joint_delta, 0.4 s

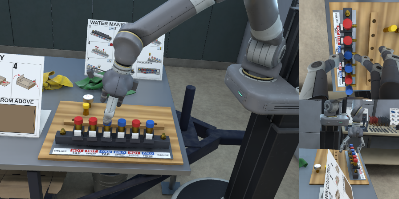R joints -44 40 -39 101 19 45 78, 653 124 144, 20 -4 -98, -16 -99 1, 30, tips 0 -28 175, 30 95 176, 0 25 177, -30 95 176. Torso joints 836. Camera 699 988 707, -18 -85 -49, -98 15 10

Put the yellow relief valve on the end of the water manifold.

R663481598437426575181506t500498501i500525485m500503501r500525484
